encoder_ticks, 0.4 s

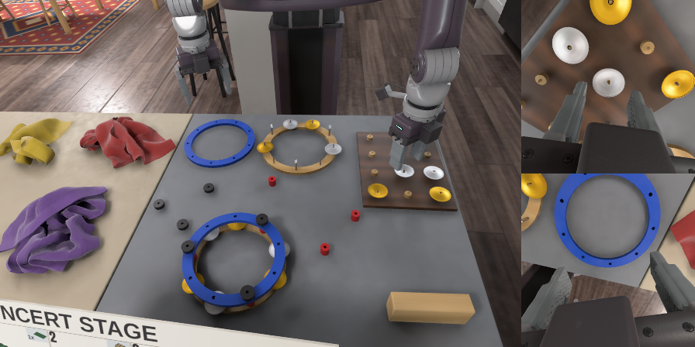R joints 9 27 35 119 -12 -2 -23, 314 -226 150, 0 1 -100, 43 -90 -1, 94. L joints 9 50 37 77 1 15 26, 444 249 60, 0 0 -100, 58 -81 0, 49. Torso joints 799. Base. Camera 1015 57 592, -68 -17 -71, -14 98 -10
2148,2357,2450,3405,1913,2028,1790,94,2150,2618,2474,2924,2058,2224,2343,49,799,0,0,2048

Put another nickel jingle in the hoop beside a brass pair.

2148,2356,2452,3404,1915,2029,1789,94,2153,2633,2472,2912,2046,2221,2387,49,799,0,0,2048
